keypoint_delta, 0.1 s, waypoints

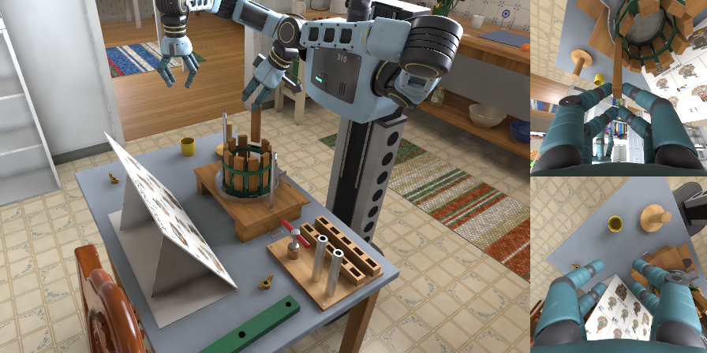R -239 443 1084, 0 100 0, 100 0 -4, 36, tips 19 -26 131, 19 26 131, -19 26 131, -19 -26 131. L -21 435 942, -46 87 18, -34 1 -94, 7, tips 19 10 131, 19 -13 131, -19 -7 129, -19 5 129. Base. Camera 734, 2 59 81, 100 -4 0

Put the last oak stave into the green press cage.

R500500500495500501504500501i500501500m500500500r500499500 L500517498503500507498500494t500493497i500513495m500506497r500494497 B500500500
